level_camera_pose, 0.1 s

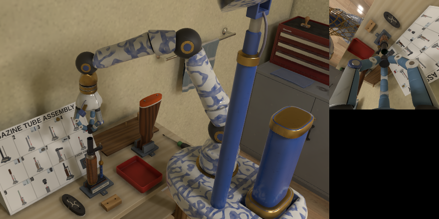R -216 785 1072, 0 100 0, -82 0 57, 19, tips 0 -17 145, 16 9 145, -15 9 145. Base. Camera 1095, 4 54 84, 100 -7 0
R446696518500600500418500557019t500500500i500500500m500500500 B500500500

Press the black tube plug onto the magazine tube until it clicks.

R446697517500600500418500557004t500520489i476486484m524485483
